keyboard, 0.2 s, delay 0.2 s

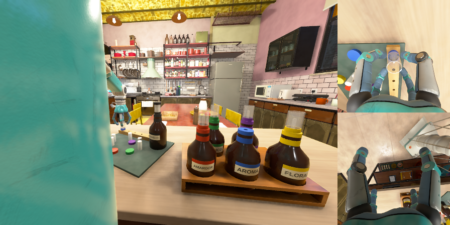R 350 -9 -229, 0 100 0, -51 0 86, 126, tips 0 -73 123, 72 0 123, 0 72 123, -72 0 123. L -305 217 712, -2 100 5, -28 -6 96, 45, tips 0 29 123, 28 0 123, 0 -29 123, -29 0 123. Base. Head 59 12. Camera 295, 0 20 98, 100 0 0

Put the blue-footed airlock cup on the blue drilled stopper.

L> f1
